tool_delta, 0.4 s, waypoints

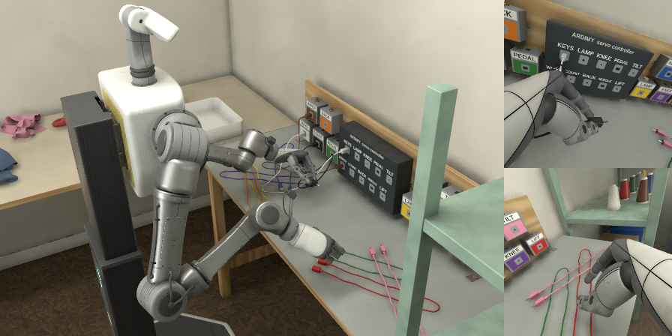R 188 994 1200, 54 71 46, 66 0 -75, 12, tips 15 30 134, 16 71 136, 7 47 80, -11 44 71. L 156 992 1556, 50 63 -59, -76 -1 -65, 1, tips 17 -38 134, 18 -61 135, 7 -49 68, -11 -46 60. Base. Camera 1916, -2 52 86, 100 4 0

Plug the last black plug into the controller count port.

R500500500500500500499t500499500i500500500m500500500r500500500 L499467494539500468499t505464482i507536479r500500500 B500500500
